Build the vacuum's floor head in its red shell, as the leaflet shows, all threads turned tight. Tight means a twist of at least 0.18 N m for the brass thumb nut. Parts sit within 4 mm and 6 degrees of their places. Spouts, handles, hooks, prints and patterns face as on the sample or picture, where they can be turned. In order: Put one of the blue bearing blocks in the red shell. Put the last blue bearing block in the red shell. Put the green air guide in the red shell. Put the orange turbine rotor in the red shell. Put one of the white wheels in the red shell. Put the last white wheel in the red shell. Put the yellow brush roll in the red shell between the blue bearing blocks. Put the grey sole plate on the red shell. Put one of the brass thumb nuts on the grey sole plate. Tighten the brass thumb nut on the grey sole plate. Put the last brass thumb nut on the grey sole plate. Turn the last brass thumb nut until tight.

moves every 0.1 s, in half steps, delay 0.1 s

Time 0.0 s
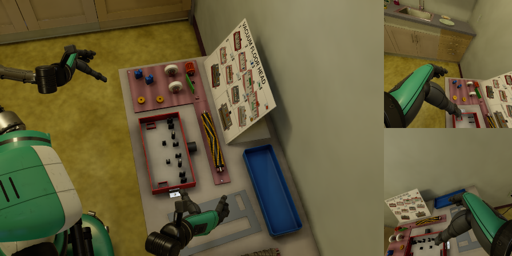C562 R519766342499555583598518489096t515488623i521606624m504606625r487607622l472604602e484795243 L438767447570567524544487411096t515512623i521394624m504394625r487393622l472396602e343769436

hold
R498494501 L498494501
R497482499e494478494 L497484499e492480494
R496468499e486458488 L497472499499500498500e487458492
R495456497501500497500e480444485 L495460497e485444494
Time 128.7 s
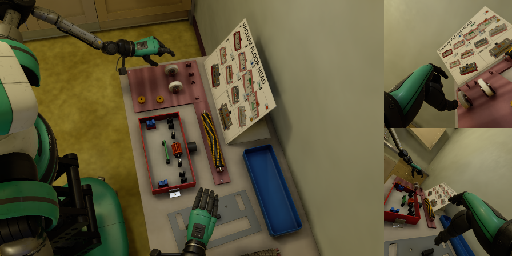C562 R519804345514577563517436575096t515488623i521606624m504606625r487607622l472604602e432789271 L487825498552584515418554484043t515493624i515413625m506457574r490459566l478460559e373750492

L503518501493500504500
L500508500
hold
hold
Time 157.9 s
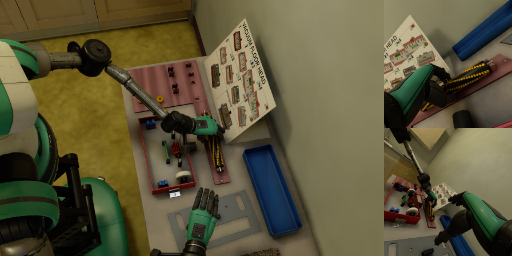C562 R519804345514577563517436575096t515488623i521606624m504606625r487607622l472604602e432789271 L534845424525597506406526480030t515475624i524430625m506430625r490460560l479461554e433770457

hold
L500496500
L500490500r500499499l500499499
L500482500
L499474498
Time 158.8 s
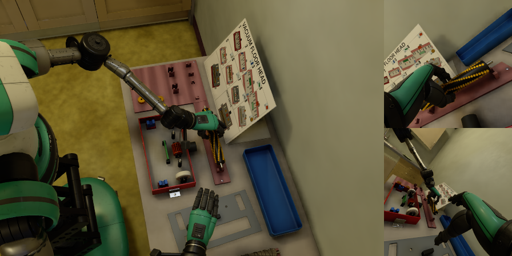C562 R519804345514577563517436575096t515488623i521606624m504606625r487607622l472604602e432789271 L534834424525597506406526479030t515475624i524430625m506430625r490458556l478458551e432767461

L465414490499500504500e489460537
L435436481499500504500e476474542
L413460478499500504500e468486542
L403482475500500506500e466496537
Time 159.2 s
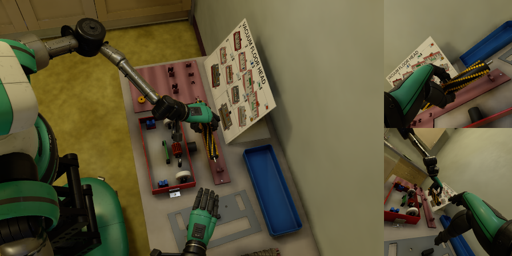C562 R519804345514577563517436575096t515488623i521606624m504606625r487607622l472604602e432789271 L524819421522597505405523479030t515475624i524430625m506430625r490458556l478458551e430759469

L401494474498500507500e466500530
L400500472e466502526
L398504472499502504500
L398510472500502506500
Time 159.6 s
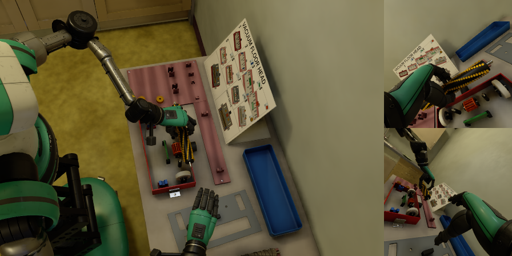C562 R519804345514577563517436575096t515488623i521606624m504606625r487607622l472604602e432789271 L503817415519598504404520479030t515475624i524430625m506430625r490458556l478458551e422758476

L408526476500500506500
L419550478500500506500
L442564483498500507500e485526494
L474566492e495520491
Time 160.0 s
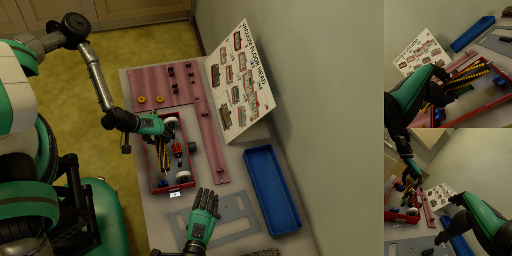C562 R519804345514577563517436575096t515488623i521606624m504606625r487607622l472604602e432789271 L484825410515599504403516479030t515475624i524430625m506430625r490458556l478458551e416763478

L495556497499500504500
L500540500499500504500
L499522498
L500508500
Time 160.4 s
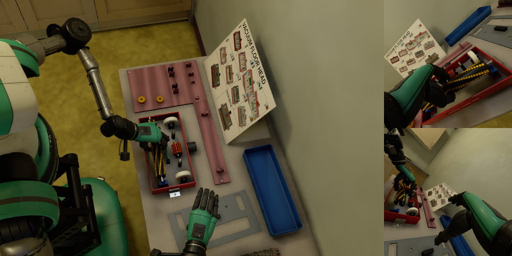C562 R519804345514577563517436575096t515488623i521606624m504606625r487607622l472604602e432789271 L482835409512599503403513479030t515475624i524430625m506430625r490458556l478458551e415767476

hold
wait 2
L500500500
L503504501500498500500
L503504501
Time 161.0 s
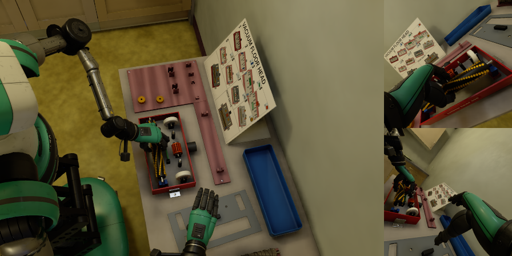C562 R519804345514577563517436575096t515488623i521606624m504606625r487607622l472604602e432789271 L482836409512599503403513479030t515475624i524430625m506430625r490458556l478458551e415767476

L500504500
L500508500
L500512500
L500510500
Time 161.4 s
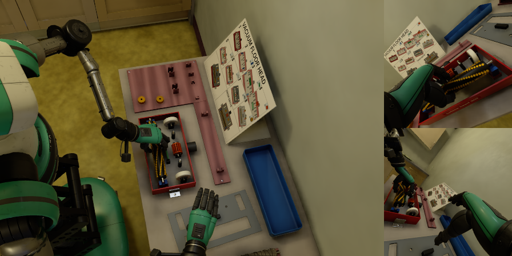C562 R519804345514577563517436575096t515488623i521606624m504606625r487607622l472604602e432789271 L483838409512599503403513478030t515475624i524430625m506430625r490458556l478458551e415768475

L500508500
L500508500
L500510500
L500510500
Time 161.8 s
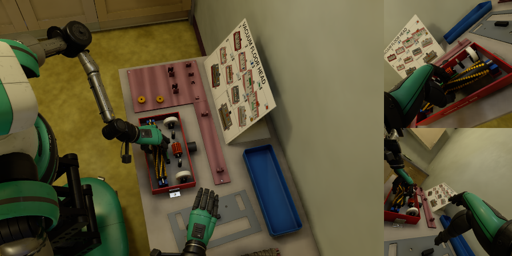C562 R519804345514577563517436575096t515488623i521606624m504606625r487607622l472604602e432789271 L483841409512599503403513478030t515475624i524430625m506430625r490458556l478458551e415769475

L500508500
hold
hold
hold
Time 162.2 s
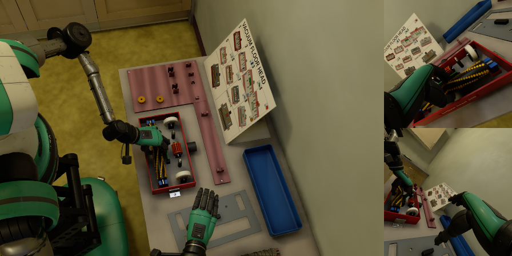C562 R519804345514577563517436575096t515488623i521606624m504606625r487607622l472604602e432789271 L483842409512599503403513478030t515475624i524430625m506430625r490458556l478458551e415770474

Lt501493499i499503500m500504499
Lt500501500i500501500m500501500
Li500499500m500499500
Lt500501500i500498500m500498500
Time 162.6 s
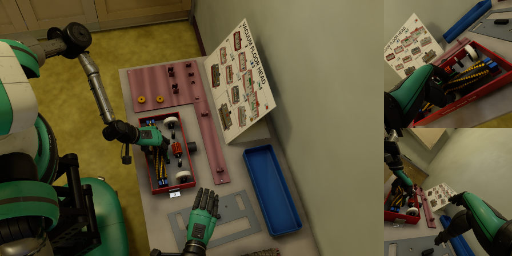C562 R519804345514577563517436575096t515488623i521606624m504606625r487607622l472604602e432789271 L483842409512599503403513478031t515476625i524430625m506430625r490458556l478458551e415770474

Lt500501500i500497500m500497500
hold
Li500499500m500498500
Li500501500m500498500
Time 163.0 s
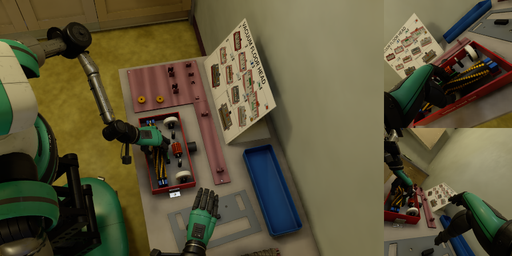C562 R519804345514577563517436575096t515488623i521606624m504606625r487607622l472604602e432789271 L483842409512599503403513478036t515478625i524427625m506428625r490458556l478458551e415770474

Lm500498500
hold
Lm500498500
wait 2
Lm500498501e495508497
Le477528495
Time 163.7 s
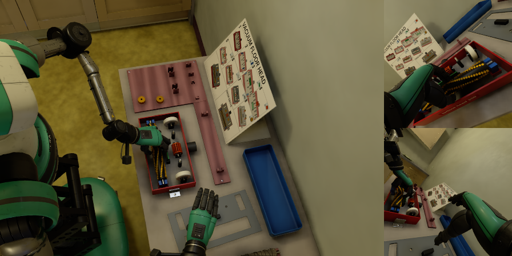C562 R519804345514577563517436575096t515488623i521606624m504606625r487607622l472604602e432789271 L483842409512599503403513478036t515478625i524428625m506427625r490458556l478458551e415770475

Le461544492
Lm500497501e456548487
Le454548481
L501502502e453548478
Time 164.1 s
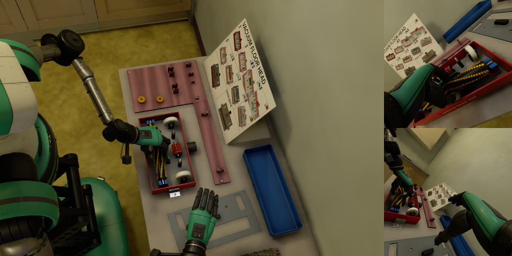C562 R519804345514577563517436575096t515488623i521606624m504606625r487607622l472604602e432789271 L483842409512599503403513478036t515478625i524428625m506427625r490458556l478458551e408777473

Le454546475
L499502503e455546471
Le453546465
L501502502e453544461
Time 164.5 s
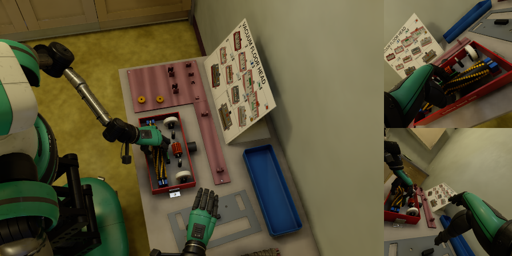C562 R519804345514577563517436575096t515488623i521606624m504606625r487607622l472604602e432789271 L483842409513599503403513479036t515478625i524428625m506426625r490458556l478458551e398787468

L501502502e453542454
L499504504501498502500e457538451
Le472524465
hold
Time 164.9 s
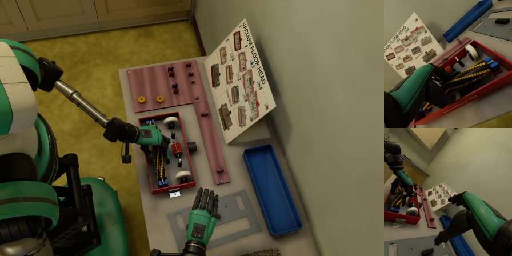C562 R519804345514577563517436575096t515488623i521606624m504606625r487607622l472604602e432789271 L482842409512599503403512478036t515478625i524428625m506427625r490458556l478458551e388796459

Lt500501500
Lt500502500m499498501
hold
Lm499497501
Rr500498500
Ri501500500m501500500r500475500l501490505
Ri502500500m502500500r501445484l504460505
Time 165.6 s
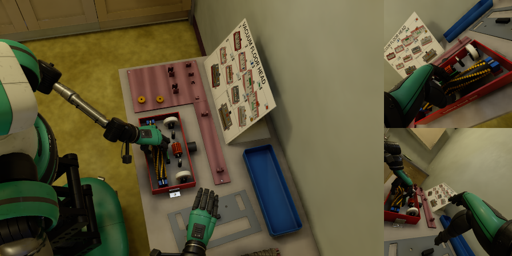C562 R519804345514577563517436575096t515488623i521606624m504606625r487606622l472604602e432789271 L483842409512599503403513478035t515478624i524428625m506427625r490458556l478458551e387797457

Rr502440459l507438484 Lt500503500
Ri502500500r502460446l506447458
Rl503474457
Rl500496471 Lm500496501
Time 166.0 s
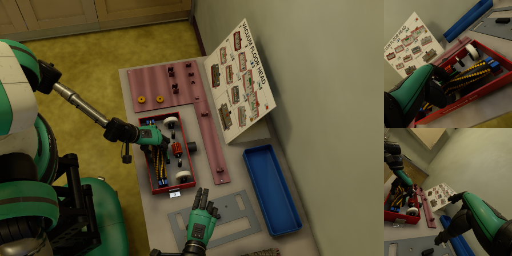C562 R519804345514577563517436575096t515488623i523606624m506606625r489542585l478543589e432789271 L483842409512599503403513478035t515478624i524428625m506427625r490458556l478458551e387797457

Rr501500495l500500492
R505504503498498501500t500503501i500494501m500497500l501500495 L500496500
R520516508492494502500t500509501i500488501m500491500r500500499 L500476500m501495501
R534528514484488503500t500511501i500486501m500488500 L500452500500504500500t499503500m501496500
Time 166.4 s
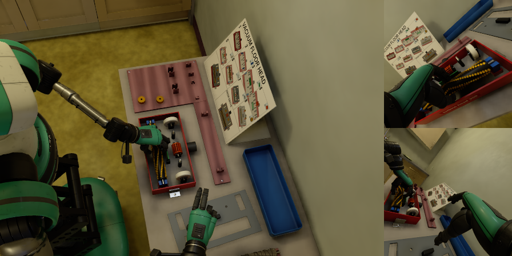C562 R519804345514577562516436575096t515488623i524604625m506606625r490540566l478538562e433789271 L482842409512599503403512478036t516478624i524428625m506426626r490458556l478458551e387797457

R539530517478482503500t500511500i500488500m500488500 L500438500500512500500i500499500m501501499r500501502l500501502
R535528516473478502500t500511500i500489500m500488500 L501434502499520498500t500499500m500503499r500501504l500501503
R532526515469478502500t500513500i500489500m500488500 L500436513499530498500m500504500l501502506
R530528515469478502500t500514500i500489500m500488500 L500440525501536497500r500501506l500501504
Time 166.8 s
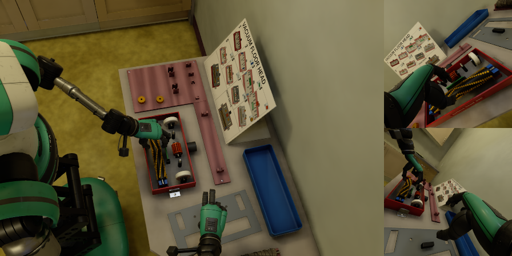C562 R527812348503587549506451587069t515503624i524586626m506589625r490540566l479539560e450784278 L483828410513599502402513489039t515481624i524427625m507425625r490459559l478459553e388793464

R526530515470476499500t500512500i500488500m500488500 L500448540501538496500m500501500l500500503
R521532514470476499500t500511500i500488500m501488500 L502458550498536494500r500501504l500500502
R519534513470478497500t500510500i500494500m501488500 L502468558498534494500
R514540510469478495500t500509500i500494500m500495500 L503476562498534494500r500500502l501501503
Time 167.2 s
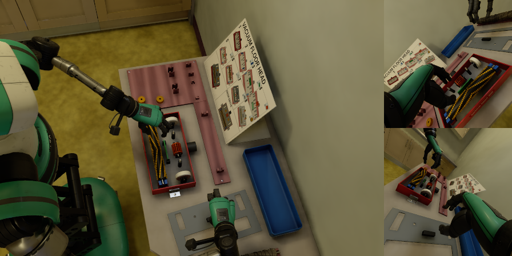C562 R532818350497595531492469595043t515517624i524573626m506576625r490540566l479539560e460779286 L483819417516599499402516512038t515480624i524427625m506427625r490460564l478460557e386784474

R509550508471476495500t500503500m500495500 L504480564498534492500
R504556507473478494500t500503500 L504482564497532490500
R500546506477482493500t500502499i500497499m500497499 L502486565494530489500
R499530504481486494500t501512497i499494498m500494498r500501498l500501498 L502486565492528490500
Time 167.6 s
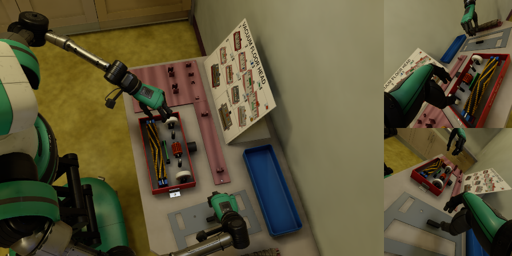C562 R534829350497600509475491596029t515524624i524567626m506569625r490540566l479539560e468775296 L484814431520598493409521536038t515480624i524427625m506427625r490460566l479461560e380767486

R500512500491492497500t500502500i500499500m500499500r500501500l500500499 L503486566492526488500
R498502501t500507499i499497500m500496500r500500499l500500498 L503486566491526486500
R500500500t499495502i500504501m500502501r500500501l500500501 L503486566491526486500e485496501
R500500500 L503486566489524487500
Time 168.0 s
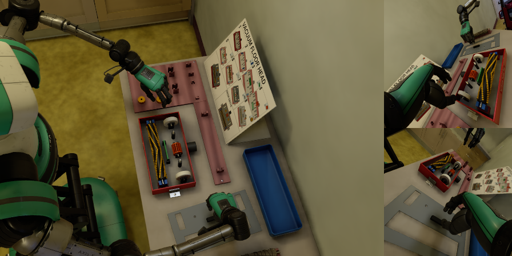C562 R534833351500600500468500595020t516530623i523564625m506565625r490541565l479539559e469775299 L485811446526595484420531551038t515480624i524427625m506427625r490460566l479461560e376755491

Rr500500501 L502486565487524485500
Rt500498500 L503484566486522483500
Rm500501500 L503486566486520482500
L503488566484520482500
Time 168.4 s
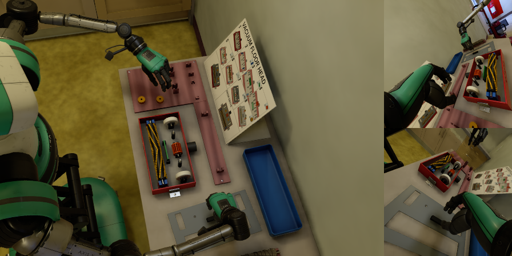C562 R534833351500600500468500595025t515527625i523567625m506567625r490541566l478539560e469775299 L486808460532590471433543560038t515480624i524427625m506427625r490460566l479461560e375761489

L503488566484518484500
L503488568484516484500
L503488568485514486500
L503490560489510491500
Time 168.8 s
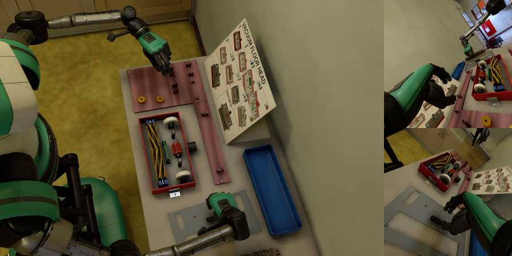C562 R534833351500600500468500595026t515526624i523567625m507567625r490540566l478539560e469775299 L487805474538581456448559562038t515480624i524427625m506427625r490460566l479461560e382769485

L503494535494506496500
L501498510
hold
hold
